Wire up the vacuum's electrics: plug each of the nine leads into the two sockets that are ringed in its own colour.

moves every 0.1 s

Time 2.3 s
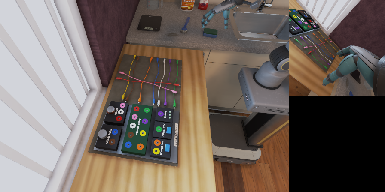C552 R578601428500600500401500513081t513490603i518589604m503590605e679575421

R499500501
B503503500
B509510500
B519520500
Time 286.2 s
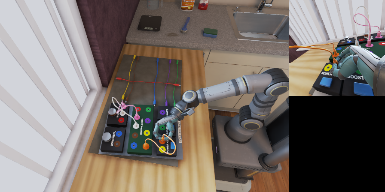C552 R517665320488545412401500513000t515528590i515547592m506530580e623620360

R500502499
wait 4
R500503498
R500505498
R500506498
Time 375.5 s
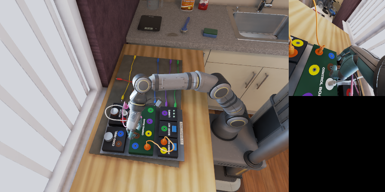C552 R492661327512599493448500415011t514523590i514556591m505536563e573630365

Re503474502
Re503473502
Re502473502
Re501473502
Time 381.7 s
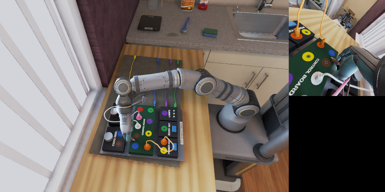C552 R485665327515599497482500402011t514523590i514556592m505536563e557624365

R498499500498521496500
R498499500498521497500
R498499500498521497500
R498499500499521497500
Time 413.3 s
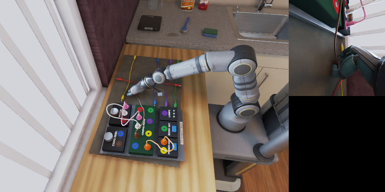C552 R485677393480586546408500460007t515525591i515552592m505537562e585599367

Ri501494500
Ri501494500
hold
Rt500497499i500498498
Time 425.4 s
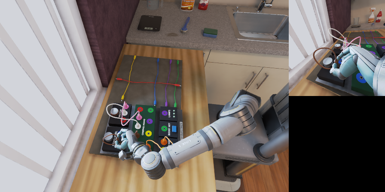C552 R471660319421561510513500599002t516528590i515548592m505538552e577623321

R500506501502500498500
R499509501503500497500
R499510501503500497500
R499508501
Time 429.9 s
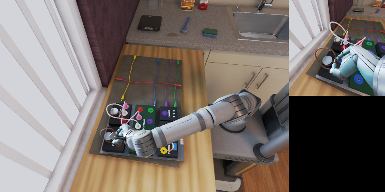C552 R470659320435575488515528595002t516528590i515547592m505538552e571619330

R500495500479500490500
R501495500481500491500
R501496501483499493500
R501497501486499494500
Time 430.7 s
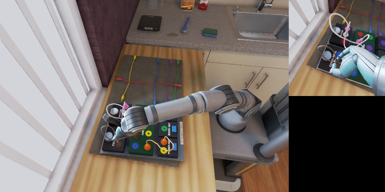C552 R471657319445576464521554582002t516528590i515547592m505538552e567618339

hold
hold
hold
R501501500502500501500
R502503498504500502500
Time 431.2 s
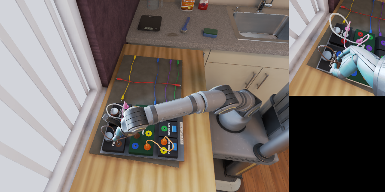C552 R471657319445576465521553582002t516528590i515547592m505538552e567618338

R503505495506500503500
R503506494508500504500
R503507494511500505500
R502507496513500506500
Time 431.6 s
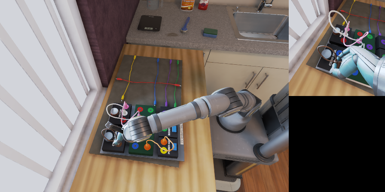C552 R472659317442576470519547586002t516528590i515547592m505538552e569618335

R502506497515500507500
R501506498516500508500
R501505499517500508500
R500505500517500508500
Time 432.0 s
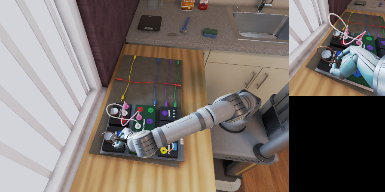C552 R472661317436575484515533593002t516528590i515547592m505538552e572619330

R500504501517500508500
R500504501517500508500
R500503501517500508500t499507498
R500503501517501508500
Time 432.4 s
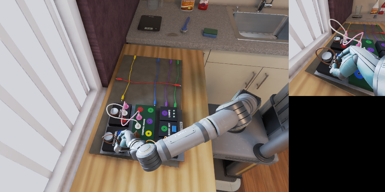C552 R472663317430571498513515598002t516528590i515547592m505538552e574621325

R500503502516501507500
R499503503514500506500
R499502503511500505500
R499501503508500504500
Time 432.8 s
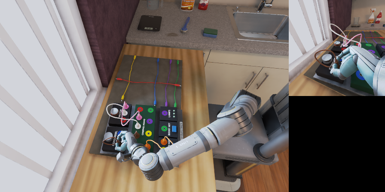C552 R471663318425565510513499599002t514528591i515547592m505538552e575625321

hold
hold
hold
R500497502496500500500
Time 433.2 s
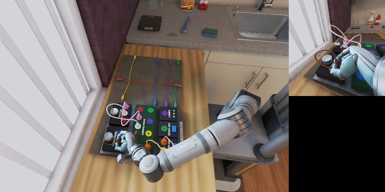C552 R471663318424563513513496599002t514528591i515547592m505538552e575626320

R499495502491500499500
R499491503486500498500
R499488504482500497500
R499487505479500497500
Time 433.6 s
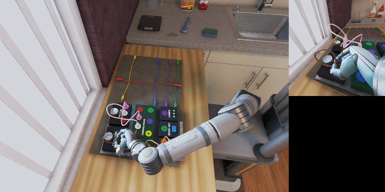C552 R471661319425566503513511598002t514528591i515547592m505538552e575622323

R498487506477500497500
R498489506477500497500
R498491507478500498500
R498493508478500498500
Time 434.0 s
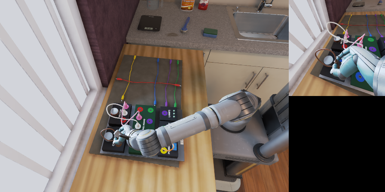C552 R470658320427566486514535592002t514528591i515548592m505538552e575616329

R499496508478500498500
R499497509478500497500
R499500509480499497500
R499504508
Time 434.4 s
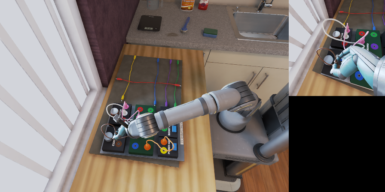C552 R470657322429563470515556582002t514528591i515548592m505538552e576611336

R500508507496500500500
R501510504504500501500
R501510502510500501500
R501509499514500501500
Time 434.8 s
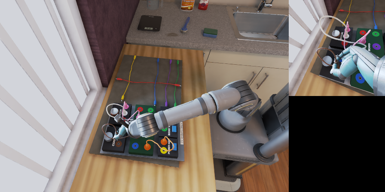C552 R470660323428564473515552584002t514528591i515548592m505538552e576610336

R501507498515500502500
R501504498513500502500
R500503499510500502500
hold
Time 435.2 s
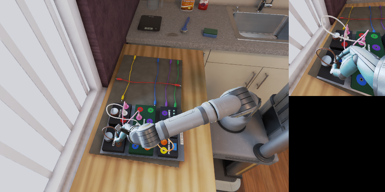C552 R470662322427566481514541590002t514528591i515548592m505538552e576613332

hold
hold
hold
R501500499502500500500
R501501498505500500500
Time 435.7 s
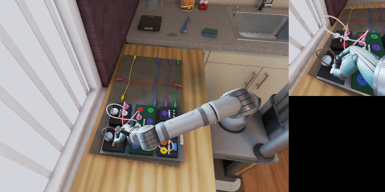C552 R470662322427566483514539591002t514528591i515548592m505538552e576614331

R501502495509500501500
R501502494511500501500
R501502494514500502500
R501501495515500502500
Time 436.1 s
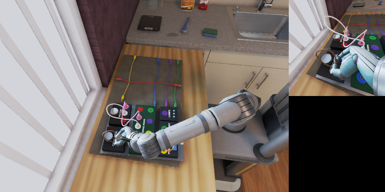C552 R471663321427567489513530594002t514528591i515548592m505538552e576617328

R500501496516500502500
R500500496516500502500
R500500496517500502500
R501499496516500503500
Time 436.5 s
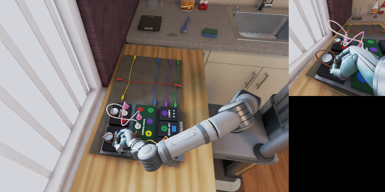C552 R471663319425566503513510599002t514528591i515548592m505538552e575622323

R501500498514500502500
R501500498511500502500
hold
R500499500
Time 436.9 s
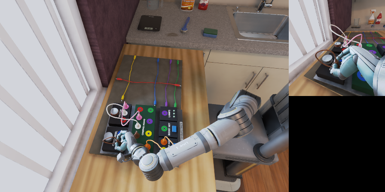C552 R471663318424564512513497599002t514528591i515547592m505538552e575626320

hold
hold
hold
R501499502496500499500
R501498502491500498500
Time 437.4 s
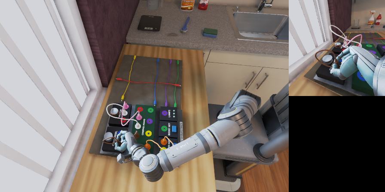C552 R471663318424563512513497599002t514528591i515547592m505538552e575626320

R502497504485500497500
R503496504480499496500
R504496505478499495500
R505496504477498493500
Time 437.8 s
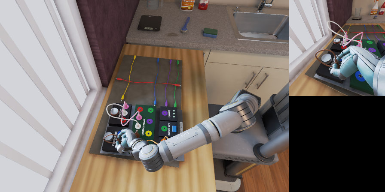C552 R472663319426567499512515598002t514528591i515548592m505538552e576619324

R505498504479496490500
R505499504480494488500
R505501505482493486500
R504501504484493485500
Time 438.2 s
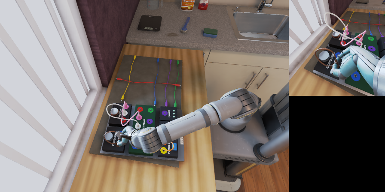C552 R474663319435573479511536593002t514528591i515548592m505538552e576613332

R503501502493494487500
R501500500503496490500
R501501498513498492500
R500502497519499494500
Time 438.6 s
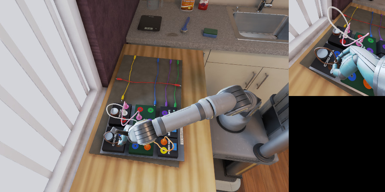C552 R475663319447581475511536593002t514528591i515548592m505538552e573615334

R499501496522499496500
R499501496523500497500
R500500496522500498500
R500500497520500499500
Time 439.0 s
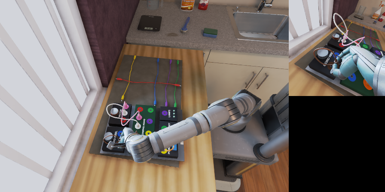C552 R475664319450587493512515598002t514528591i515548592m505538552e568625328

R500500498515500499500
R500500499511500500500
hold
hold
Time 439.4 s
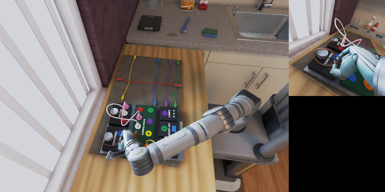C552 R475664318451587508512497599002t514528591i515548592m505538552e565633326

hold
hold
R499499501
R497499501500499501500
R494499502
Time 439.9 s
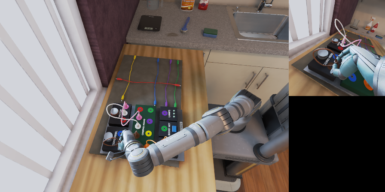C552 R475664318451587509511496599002t514528591i515548592m505538552e565633326

R492499502500498502500
R491500503500498502500
R491499502500497503500
R491499503500497503500
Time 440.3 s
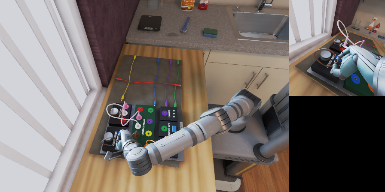C552 R472664318449586508509496600002t514528591i515548592m505538552e564635326

R492499503500497503500
R494500502
hold
R498501501
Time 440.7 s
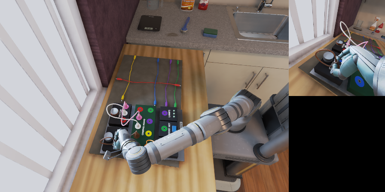C552 R469664319447584507507496600002t514528591i515548592m505538552e564635327

hold
hold
hold
R501496501500496502500
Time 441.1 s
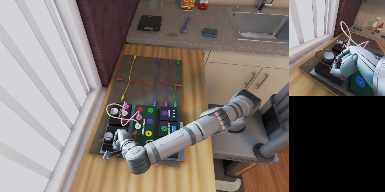C552 R469664319447584507507496600002t514528591i515548592m505538552e563635327

R501492501500492505500
R503487500499487508500
R504484500499483510500
R505483500499480512500
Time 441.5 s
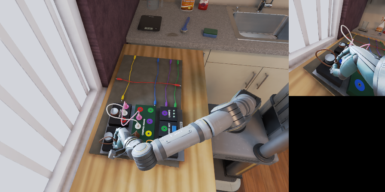C552 R469661318440580500495497600002t514528591i515547592m505538552e572623325

R505483501498479512500
R504486501497478511500
R503488502496478509500
R502490503495478508500
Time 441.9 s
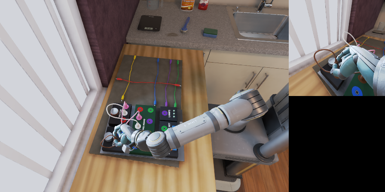C552 R470655318432571482471497596002t514528591i515547592m505538552e584610329

R502490503495478508500
R502490503495477508500
R502491502495477508500
R502491502494477508500
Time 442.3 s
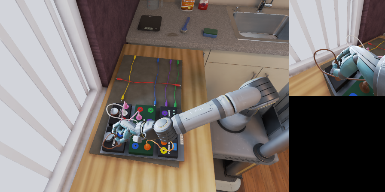C552 R471652318433565464451498587002t514528591i515547592m505538552e590603335

R501491502494478508500
R501492502495479507500
R501493502496482506500
R501494502497486505500
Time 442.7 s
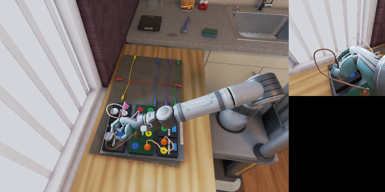C552 R471649317440556443429497571002t514528591i515547592m505538552e593601336

R501495501497490504500
hold
R500497501499497501500
hold
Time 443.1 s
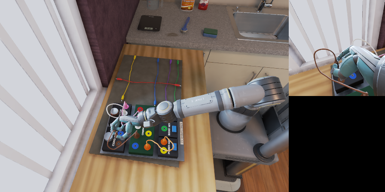C552 R472648317444552436424496564002t514528591i515547592m505538552e593602334

hold
hold
hold
R500503500
R500507500502500499500
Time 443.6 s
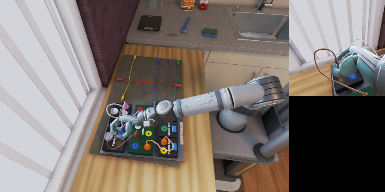C552 R472648317444552436423496564002t514528591i515547592m505538552e593602334

R499513500503500498500
R499516501504501497500
R499518501504501496500
R499519500505501496500
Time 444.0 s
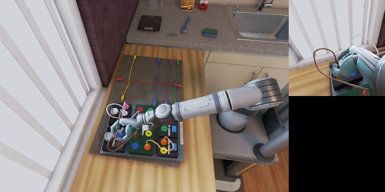C552 R472654317445557439424496564002t514528591i515547592m505538552e592603333

R499519501505501496500
R499519500505501496500
R500516501504501496500
R500512501
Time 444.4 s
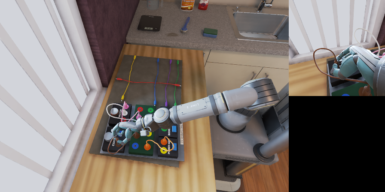C552 R471660317447562442424496565002t514528591i515547592m505538552e589604334

R500506501
R500503501501500499500
hold
hold
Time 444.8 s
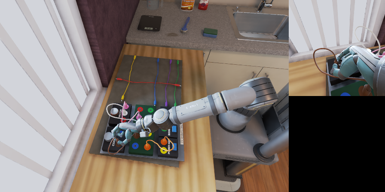C552 R471661317448564443424496565002t514528591i515547592m505538552e589604334

hold
hold
R500499501500503500500
R500500501500506500500
R500500500500511500500
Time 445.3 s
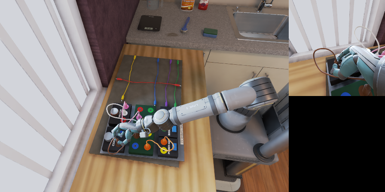C552 R471661317447564444425496566002t514528591i515547592m505538552e589604334

R500500500500515499500
R500500500500517499500
R500500501501518499500
R500500500501518499500
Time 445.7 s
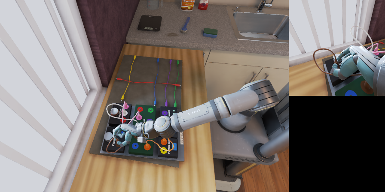C552 R471661317438564455439496579002t514528591i515547592m505538552e589605332

R500500500501518499500
R500501500501517499500
R500500501500517499500
R500501500500514499500
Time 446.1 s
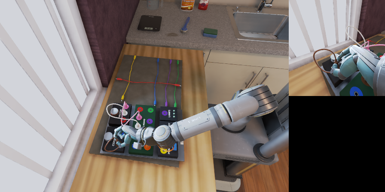C552 R471662318431566469455496589002t514528591i515547592m505538552e588608329

R500500500500511499500
hold
R500499501500504500500
hold
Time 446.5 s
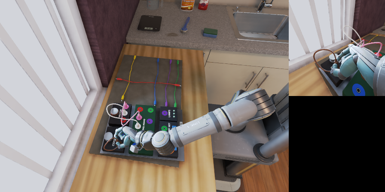C552 R471662317429566476464496593002t514528591i515547592m505538552e586609327

hold
R500500501500500500500
hold
R499501502500500499500
R498504502499500498500
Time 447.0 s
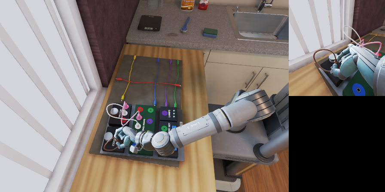C552 R471662318429566476465496594002t514528591i515547592m505538552e586610327

R498505502499500497500
R499505502
R501504502
hold
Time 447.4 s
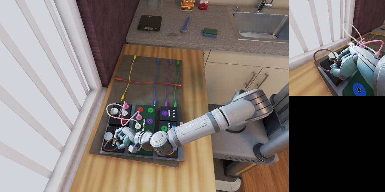C552 R471664318431568476465498594002t514528591i515547592m505538552e585610327

R502503501
R501503501
hold
hold
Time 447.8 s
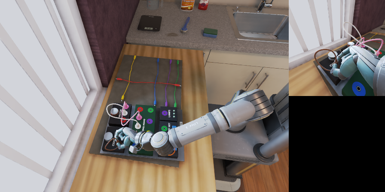C552 R471665318431568476465498594002t514528591i515548592m505538552e585610327

Rt501508496i502492495
Rt501509496i502491495
Rt501511495i502489494
Rt502512494i502488493
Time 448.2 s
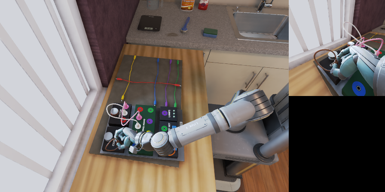C552 R471665318431568476465498594002t515529590i517547592m505538552e585610327

Rt502513493
R500500502t502512494
Rt502513493i503488492
Ri503487492
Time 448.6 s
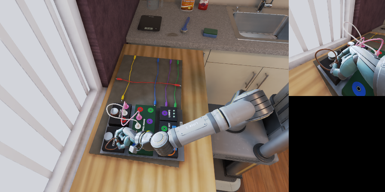C552 R471665318431568476465498594002t515529590i515547592m505538552e585610327

hold
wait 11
Rm499497501
Rm499500505
Rm499500506
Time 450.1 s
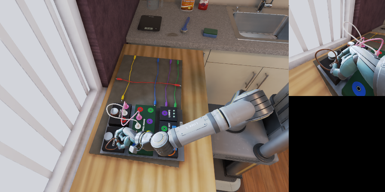C552 R471665318431568476465498594001t515529590i515547592m505537554e585610327

Rm500500506
Rm500500505
Rm500499504
Rm500499504
Rm500499504
